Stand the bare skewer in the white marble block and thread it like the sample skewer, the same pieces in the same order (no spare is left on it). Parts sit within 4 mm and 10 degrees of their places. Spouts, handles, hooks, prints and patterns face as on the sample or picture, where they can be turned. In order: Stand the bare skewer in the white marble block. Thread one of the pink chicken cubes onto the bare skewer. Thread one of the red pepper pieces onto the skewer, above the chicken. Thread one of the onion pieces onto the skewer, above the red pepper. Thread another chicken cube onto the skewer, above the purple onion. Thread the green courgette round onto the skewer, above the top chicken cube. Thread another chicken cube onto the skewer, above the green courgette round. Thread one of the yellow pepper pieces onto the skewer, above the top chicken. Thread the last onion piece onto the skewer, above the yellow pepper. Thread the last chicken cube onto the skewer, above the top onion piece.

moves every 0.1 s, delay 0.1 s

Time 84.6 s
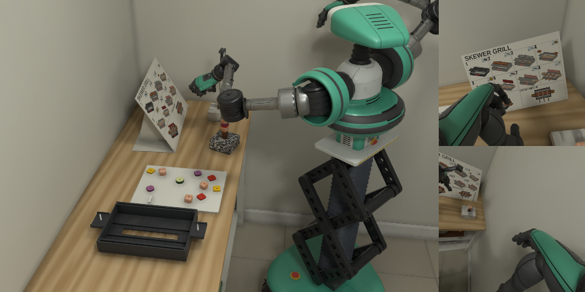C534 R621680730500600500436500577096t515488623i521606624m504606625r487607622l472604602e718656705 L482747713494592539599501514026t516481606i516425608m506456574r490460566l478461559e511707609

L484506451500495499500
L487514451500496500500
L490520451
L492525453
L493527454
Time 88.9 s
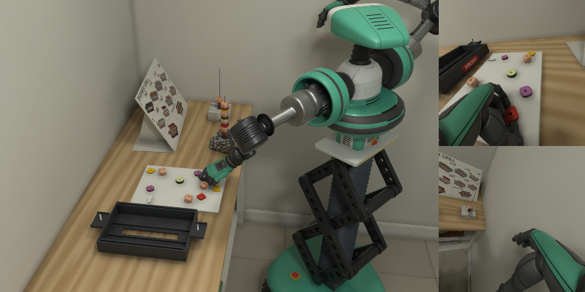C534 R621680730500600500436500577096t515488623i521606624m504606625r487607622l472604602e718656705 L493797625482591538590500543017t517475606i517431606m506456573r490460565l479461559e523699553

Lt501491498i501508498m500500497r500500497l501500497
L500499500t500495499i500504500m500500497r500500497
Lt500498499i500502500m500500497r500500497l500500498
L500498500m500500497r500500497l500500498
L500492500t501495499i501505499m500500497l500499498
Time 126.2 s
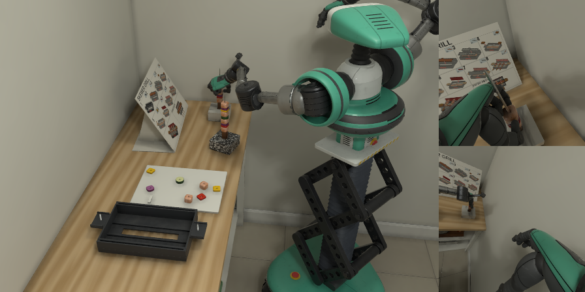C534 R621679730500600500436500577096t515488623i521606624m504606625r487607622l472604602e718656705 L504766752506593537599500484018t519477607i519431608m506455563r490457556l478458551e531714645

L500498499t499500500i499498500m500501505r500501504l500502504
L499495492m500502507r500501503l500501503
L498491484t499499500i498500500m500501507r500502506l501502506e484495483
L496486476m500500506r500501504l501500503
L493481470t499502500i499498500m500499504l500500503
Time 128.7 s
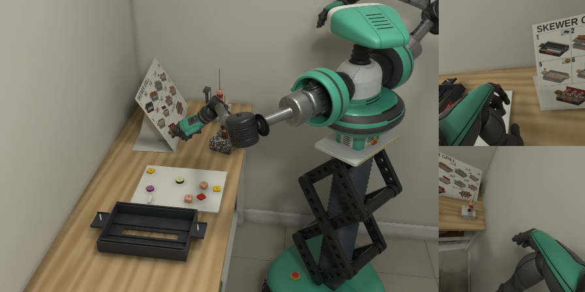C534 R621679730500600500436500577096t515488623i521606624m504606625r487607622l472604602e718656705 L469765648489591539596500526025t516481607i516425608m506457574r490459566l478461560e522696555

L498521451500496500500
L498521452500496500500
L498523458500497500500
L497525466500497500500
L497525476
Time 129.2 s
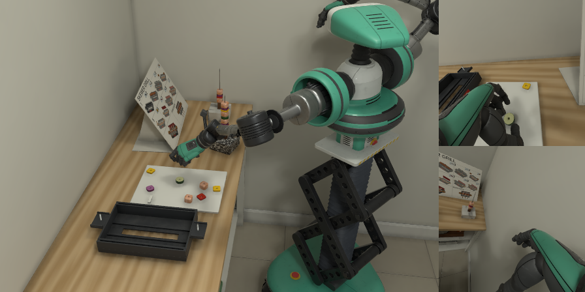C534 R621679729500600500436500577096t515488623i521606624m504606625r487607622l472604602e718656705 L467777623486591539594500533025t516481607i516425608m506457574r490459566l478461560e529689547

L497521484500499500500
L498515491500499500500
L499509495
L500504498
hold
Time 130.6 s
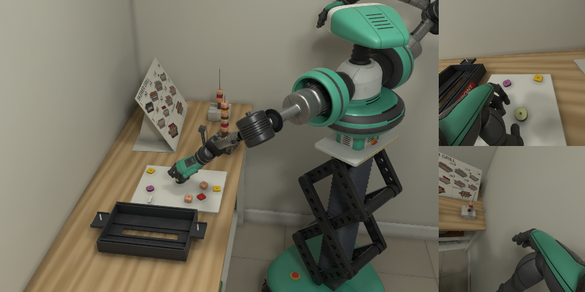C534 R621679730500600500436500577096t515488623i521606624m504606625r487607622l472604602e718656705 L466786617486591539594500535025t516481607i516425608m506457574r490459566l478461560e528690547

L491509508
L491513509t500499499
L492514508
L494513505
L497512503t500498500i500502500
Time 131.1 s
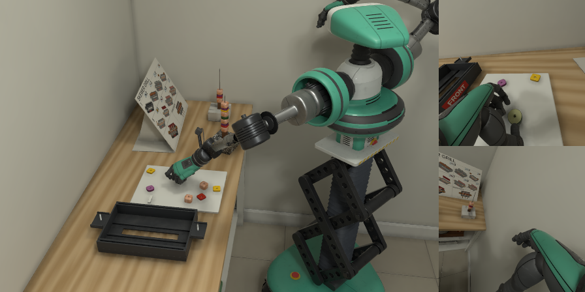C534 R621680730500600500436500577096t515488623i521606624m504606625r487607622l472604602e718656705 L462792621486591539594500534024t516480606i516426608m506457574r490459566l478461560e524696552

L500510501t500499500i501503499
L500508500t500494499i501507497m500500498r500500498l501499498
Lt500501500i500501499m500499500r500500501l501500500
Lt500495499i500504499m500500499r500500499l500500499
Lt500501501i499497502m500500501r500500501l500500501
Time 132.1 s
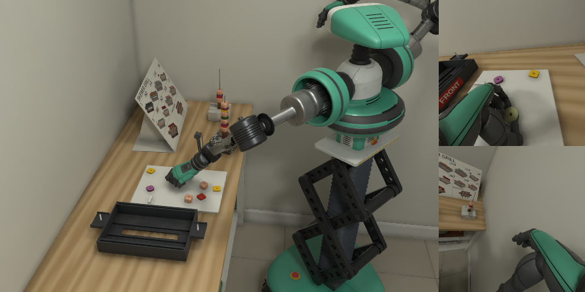C534 R621679730500600500436500577096t515488623i521606624m504606625r487607622l472604602e718656705 L461796621486591539594500535017t517476606i517432607m506456572r490460565l479461558e523698554

Lm500500497r500500497l501499497
Li501508498m500500497r500500497
Lm500500497l500500498
Lm500500497r500500497l500500498
hold
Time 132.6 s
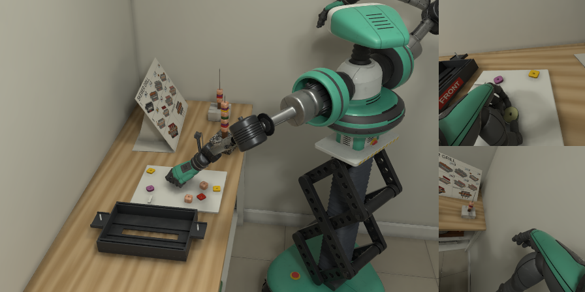C534 R621679730500600500436500577096t515488623i521606624m504606625r487607622l472604602e718656705 L461795621486591539594500535015t517475607i517432608m506456567r490460560l479460554e523698553

Lt501492497m500500497r500499497l500499498
L500496500
L500488500
L501479504i501508496m500499498r500499499l500499499
L502471510500501500500
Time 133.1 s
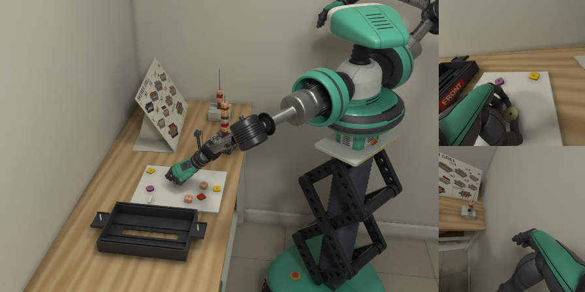C534 R621679730500600500436500577096t515488623i521606624m504606625r487607622l472604602e718656705 L461791622486591539594500535015t517475607i517432608m506456564r490459557l478459552e524695552

L503468520500503500500
L504470532500504500500t500492497m500499499r499499499
L506472541500505500500
L506473544499505500500
L506473545499505500500
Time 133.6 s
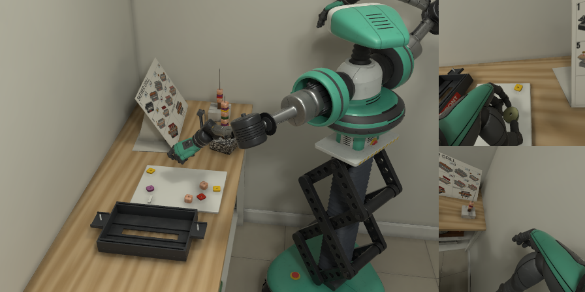C534 R621679730500600500436500577096t515488623i521606624m504606625r487607622l472604602e718656705 L464775639488591539596500528016t517475607i517432608m506455562r490458556l478458551e522696554

L506473544500505500500
L507472544500506500500
L507473544500506500500e487506523
L507474545500505500500
L507473546500505500500
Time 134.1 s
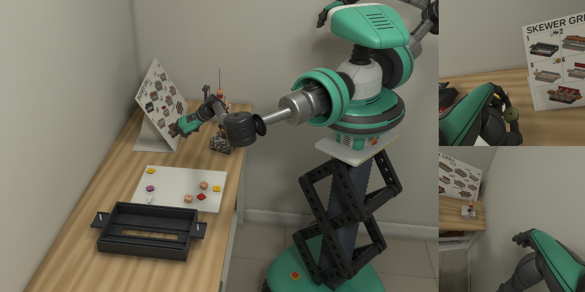C534 R621679729500600500436500577096t515488623i521606624m504606625r487607622l472604602e718656705 L469760663492591540598501518016t517475607i517432608m506455562r490458556l478458551e516700566

L509475546500506500500
L509476545500506500500
L510478545499506500500
L512480546499506500500
L514481547500506500500e493500540
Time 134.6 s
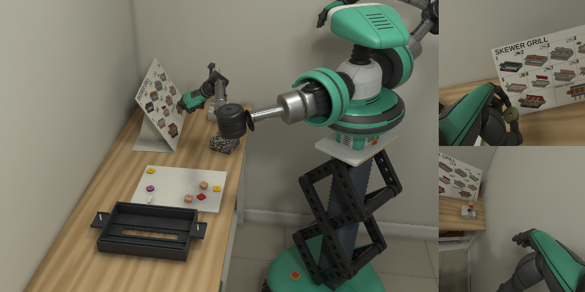C534 R621679730500600500436500577096t515488623i521606624m504606625r487607622l472604602e718656705 L475747688497592539600500507016t517475607i517432608m506455562r490458556l478458551e511704585

L516484547500506500500
L518485547500506500500
L519486547500505501500
L520486546500505501500
L522487546500505500500e506495542
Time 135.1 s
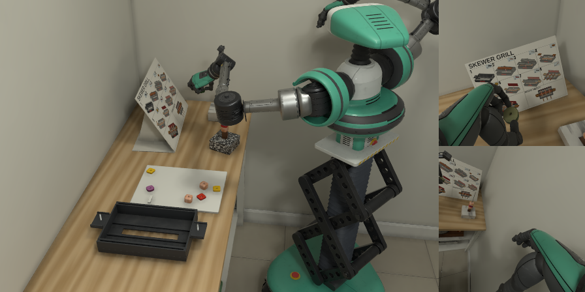C534 R621679730500600500436500577096t515488623i521606624m504606625r487607622l472604602e718656705 L486739714501592538600500496016t517475607i517432608m506455562r490458556l478458551e511704608

L522488545500505500500e508493542
L522487545500505500500e511493542
L521489543500505500500t500490496i501509496l500500499e514496541
L520489539500504500500t500491497r500499499e515494536
L517492533500503500500t501489496i502510496e514492529
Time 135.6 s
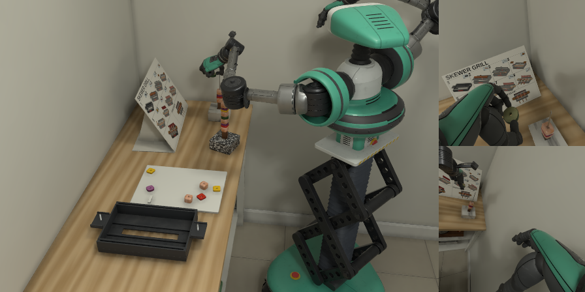C534 R621679730500600500436500577096t515488623i521606624m504606625r487607622l472604602e718656705 L498733738505593537599500487016t517475607i517432608m506455562r490457556l478458551e518700631

L513493526501503501500t501491496i502509496e512495524
L509494518501502501500t500492497i501508497
L505496511500501500500
L503498506500501500500
hold
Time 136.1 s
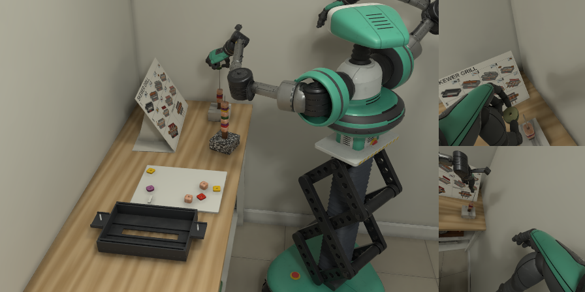C534 R621679730500600500436500577096t515488623i521606624m504606625r487607622l472604602e718656705 L503731747506593537599500483016t517475607i517432608m506455562r490457556l478458551e523698639

hold
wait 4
L500500499
hold
hold
hold
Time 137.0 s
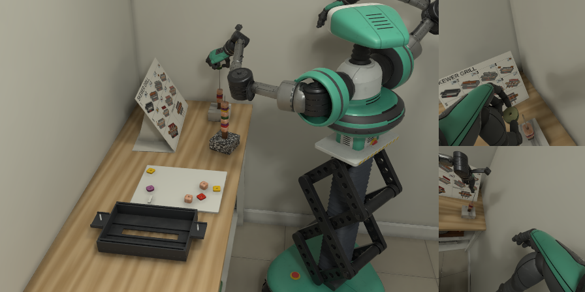C534 R621679730500600500436500577096t515488623i521606624m504606625r487607622l472604602e718656705 L503731747506593537599500483016t517475607i517432608m506455562r490457556l478458551e522698639

L502501508
L503502515
L503504514
L503505510500500499500
L501507505
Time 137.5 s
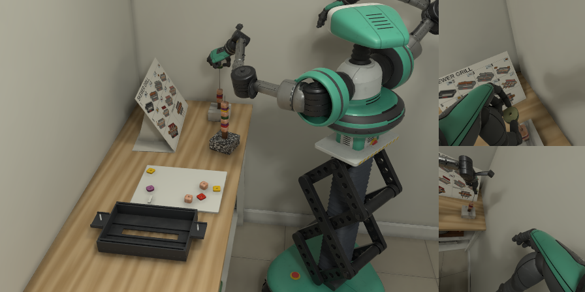C534 R621680730500600500436500577096t515488623i521606624m504606625r487607622l472604602e718656705 L505733752507593537599499483016t517475607i517432608m506455562r490457556l478458551e527698644

L500508501500500499500
L500510500500500499500
L500511500500500498500
L500514500t501491496i502509496
L500517500499500498500t501489496i502511496
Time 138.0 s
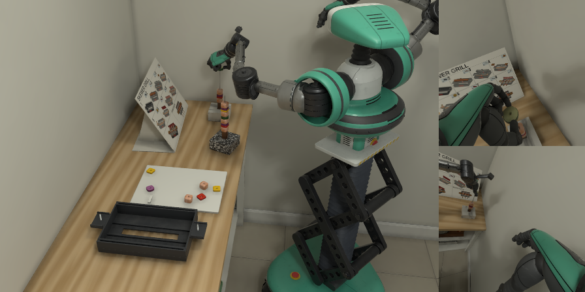C534 R621679729500600500436500577096t515488623i521606624m504606625r487607622l472604602e718656705 L505737752509592537598497483016t517475606i517432608m506455562r490457556l478458551e527701644

L500520500499500498500t501487495i502513495
L500520500499500498500t501486494i502514494
L499520499t501484494i503516493
L500520499500500499500t501483493
L500520500
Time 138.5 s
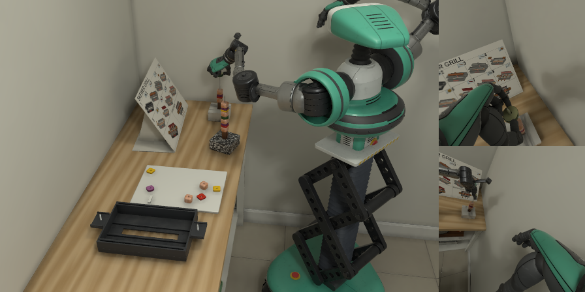C534 R621679729500600500436500577096t515488623i521606624m504606625r487607622l472604602e718656705 L505746752511592536598495483016t518474606i518432608m506455562r490457556l478458551e528705644

L500520500e501504500
L500521500
L500520500
L500521499499500499500
L500520500
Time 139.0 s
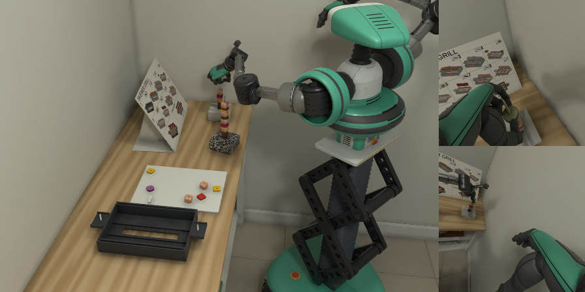C534 R621679729500600500436500577096t515488623i521606624m504606625r487607622l472604602e718656705 L505754752512592536598494483015t518474606i519432608m506455562r490457556l478458551e529707644

L500520500
L500519500
L500516500
L500513500
hold
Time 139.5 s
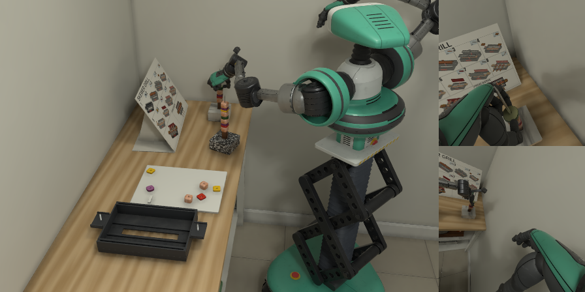C534 R621679729500600500436500577096t515488623i521606624m504606625r487607622l472604602e718656705 L505761752512593536598494483015t518474606i519432607m506455562r490457556l478458551e530710645

hold
L500503500t501488496i501513495
L500500500t500496499i500505499
Lt500501500i500499500
Lt500502500
Lt500502500i500498500
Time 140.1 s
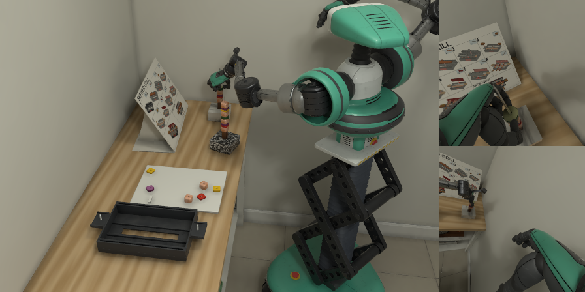C534 R621680730500600500436500577096t515488623i521606624m504606625r487607622l472604602e718656705 L505761753512593536598494483017t518475606i519431608m506455562r490457556l478458551e530710645

Lt500502500i500498500
L500500498
L499496492t500501500
L498491485
L496486477
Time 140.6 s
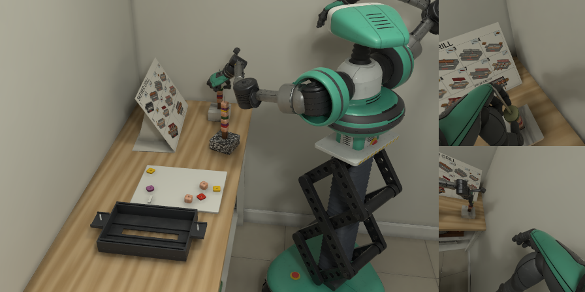C534 R621680730500600500436500577096t515488623i521606624m504606625r487607622l472604602e718656705 L504760749512593536598494483020t518477606i519429608m506455562r490457556l478458551e527710641

L492483470500499499500t499503500i499497500m500501505r500502504l501501504
L484484464500498499500t499504500i499496500m500502507r500501504l500501503e478495465
L477487459500498500500i498496500m500501508r500502507l501502506e478493461
L472490457500498500500m500501507r500501504l500501503e481494460
L470492457500497500500m500500505r500500504e485495461
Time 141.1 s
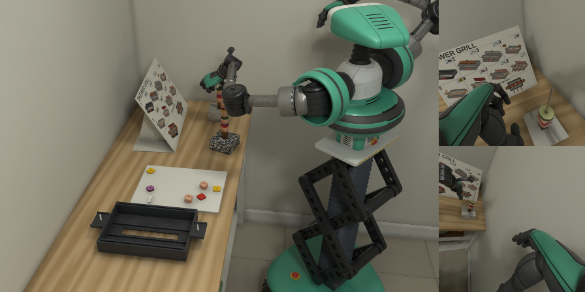C534 R621679730500600500436500577096t515488623i521606624m504606625r487607622l472604602e718656705 L494752730511592537599494486025t517481606i517425608m506456571r490459562l478461556e515708622

L470494456499496500500r500500502l500500502
L472496456499495500500r500500502
L476499454500493500500r500500502
L480503452500491500500r500500502l501500502
L484506451500489501500r500501501
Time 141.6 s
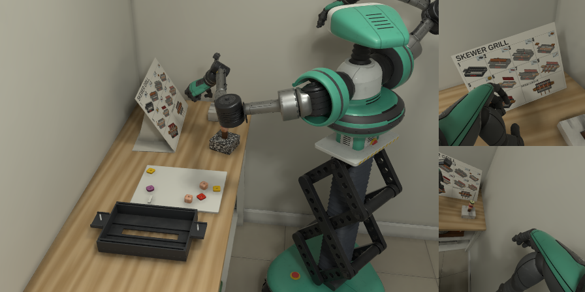C534 R621680730500600500436500577096t515488623i521606624m504606625r487607622l472604602e718656705 L479751705506592538600494498026t517481606i516425608m506456574r490459565l478461558e510707600

L488510450500487501500r500501501e500496463
L492513450500485501500e502495465
L495516451500484501500
L498518451500483501500
L500520451500482501500
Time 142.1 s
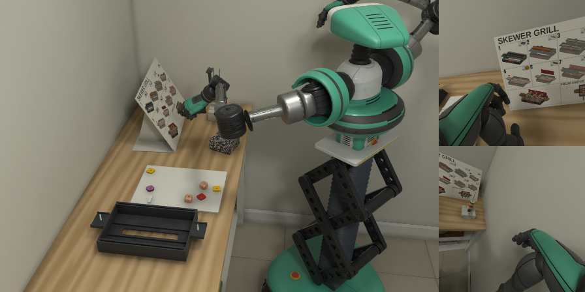C534 R621679730500600500436500577096t515488623i521606624m504606625r487607622l472604602e718656705 L474759678493592538596497526026t517481606i516425608m506456574r490460566l479461559e512706581

L501520452500482501500
L501520452499482501500
L502520452499482501500
L504519452500483501500
L506518452500484501500
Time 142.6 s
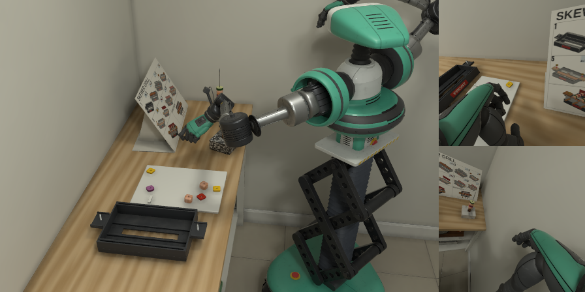C534 R621680730500600500436500577096t515488623i521606624m504606625r487607622l472604602e718656705 L474770651478592534582499557026t517481606i516425608m506456574r490460566l479461559e516704567

L509517452500484501500
L513514452500486501500
L518511453500489501500
L525506456500493500500
L530503459
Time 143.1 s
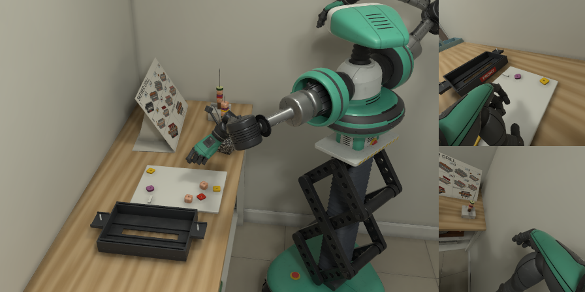C534 R621679730500600500436500577096t515488623i521606624m504606625r487607622l472604602e718656705 L481776625469591528567500574026t517481606i516425608m506456574r490460566l479461559e522697554

L527506464499498500500
L521513469
L513518477500499500500
L505518484500498500500
L501514491
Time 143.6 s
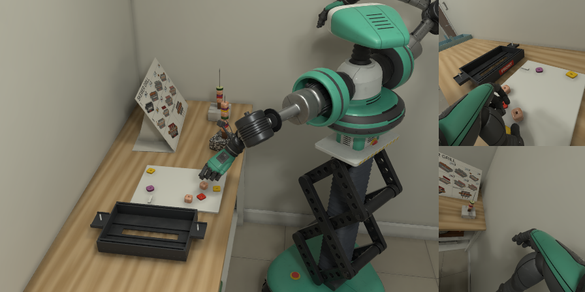C534 R621679730500600500436500577096t515488623i521606624m504606625r487607622l472604602e718656705 L491783610468591527565500576026t517481606i516425608m506456574r490460566l479461559e527691548

L500509495
L500504498
hold
hold
L500500500
L499501500t500498500i500502500
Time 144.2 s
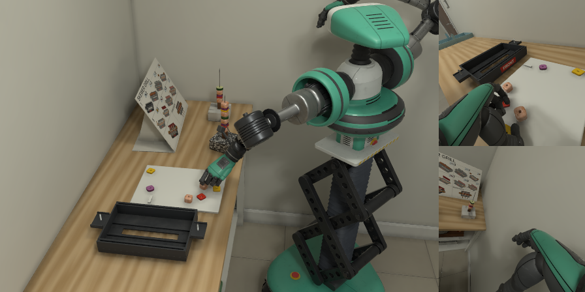C534 R621679730500600500436500577096t515488623i521606624m504606625r487607622l472604602e718656705 L491786608468591527564500576026t517481606i516425608m506456574r490460566l479461559e527691549

L494503502500499500500t500497500i501504499r500500499
L489506503500498500500t500498500i500502500r500499500
L488509504500498500500t500496499i501504499m500500499r500500499l500500499
L490511503500498500500t500501500i500499500m500500501r500500501l500501500
L494511502t500501500
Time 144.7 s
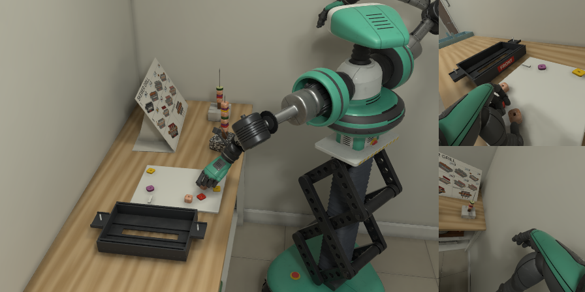C534 R621679730500600500436500577096t515488623i521606624m504606625r487607622l472604602e718656705 L486790610467591526562500578020t517478606i517429607m506456574r490460566l478461559e524695551

L497511501t500499501i500502501m500500501l500500501
L499510500t500496501i500504501
L500507499i500505500
Lt500496500i500505500r500500499
Li501505500
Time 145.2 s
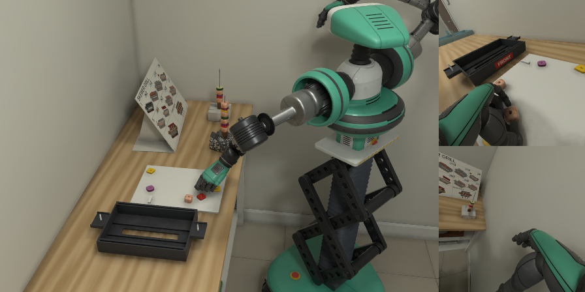C534 R621679730500600500436500577096t515488623i521606624m504606625r487607622l472604602e718656705 L485794610467591526562500578016t517475607i517432608m506456574r490460567l478461560e523698553

Lt500502499i500501500
Lt501497498i501505498m500500498r500500499l501500498
Lt501491496i501509495m500500497r500500497
Lt501486496i502512494m500500497l501500497
Lt501488496m500500497r500500497
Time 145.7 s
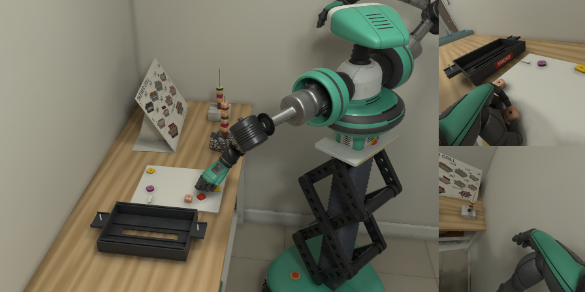C534 R621679730500600500436500577096t515488623i521606624m504606625r487607622l472604602e718656705 L485794610467591526562500578014t517474606i517434607m506456572r490460564l479461558e523698553

Lt501486495i502514494m500500497r500500497l501500497
L500498501m500500497r500500497
L500491501m500500497r500500497l500500498
L499483501t501486494i503514493m500500497r500500497l500500498
L497476506500501500500
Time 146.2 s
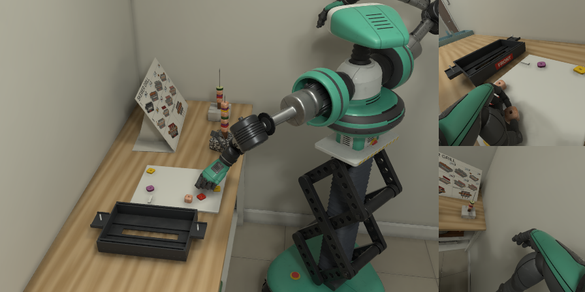C534 R621679730500600500436500577096t515488623i521606624m504606625r487607622l472604602e718656705 L485791610467591526562500578013t518474607i517434608m506456567r490460560l479461554e524696552

L494472515500502500500m500500497r500499498l500499498
L489473527500503500500
L484476537500504500500
L482479543500505500500m500499498r500499499l500499499
L481480544499506500500
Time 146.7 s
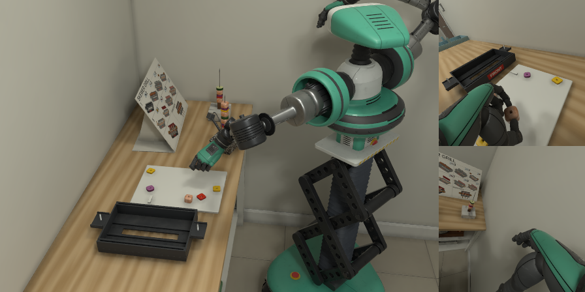C534 R621679730500600500436500577096t515488623i521606624m504606625r487607622l472604602e718656705 L479777626469591528567500574013t518473607i518434608m506456564r490459558l478460552e521698556

L482480545499506500500e486514524
L484480545500506500500r499499499l500499499e486510526
L487479546500508500500e487508527
L489479546500509500500
L492479546500511500500
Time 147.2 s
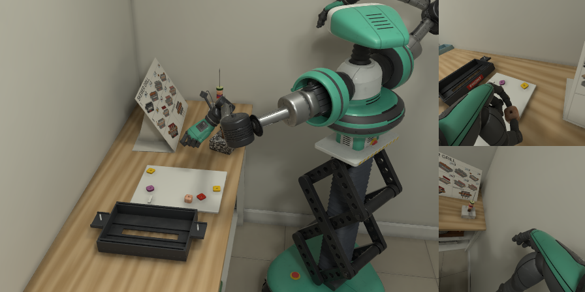C534 R621680730500600500436500577096t515488623i521606624m504606625r487607622l472604602e718656705 L472766652474592531576500564013t518473607i518434608m506455563r490458556l478458551e515704570

L495479546500512500500
L498479547500514501500
L501478547500515501500
L504479546500516500500
L506479547500517500500e495497526
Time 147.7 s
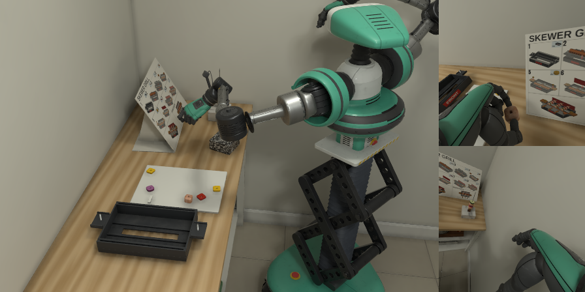C534 R621679730500600500436500577096t515488623i521606624m504606625r487607622l472604602e718656705 L472754677483592536591500542013t518473607i518434608m506455563r490458556l478458551e511707585

L508479547499517500500
L510479546500516500500
L513481546500515500500
L515482546500514500500
L516482545500513500500e501495533
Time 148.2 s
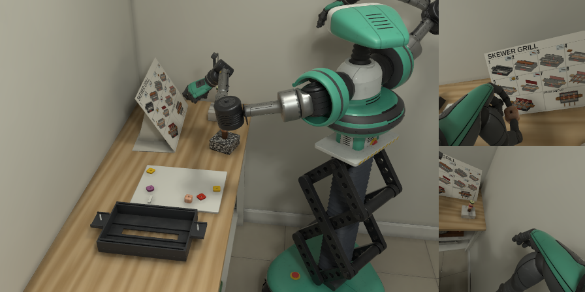C534 R621680730500600500436500577096t515488623i521606624m504606625r487607622l472604602e718656705 L479744703495592538599500513013t518473607i518434608m506455563r490458556l478458551e510705602

L518483545500512500500e503494534
L520483545500510500500e505494536
L522484544500509500500e507494537
L523486544500508500500e510494537
L523486543500507500500e513494537
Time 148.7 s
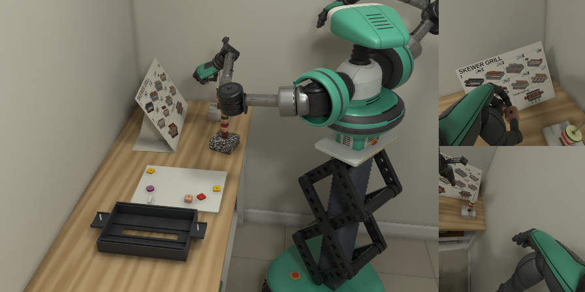C534 R621680730500600500436500577096t515488623i521606624m504606625r487607622l472604602e718656705 L491735727502593537600500494013t518473607i518434608m506455563r490458556l478458551e514702622

L522487539500506500500e514494534
L520489534501506500500e513493529
L517491527501505500500
L512493521500503500500
L508495514
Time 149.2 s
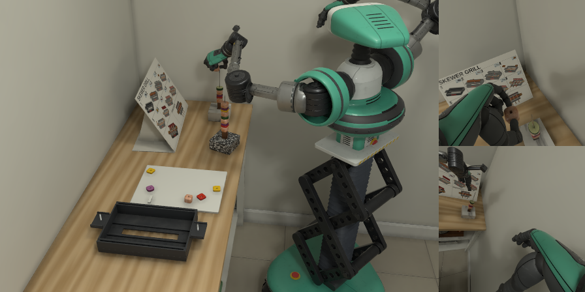C534 R621680730500600500436500577096t515488623i521606624m504606625r487607622l472604602e718656705 L502730744506593537599499484013t518473607i518434608m506455563r490458556l478458551e521699637

L505496508501501501500
L502498503
hold
hold
hold
L502501507
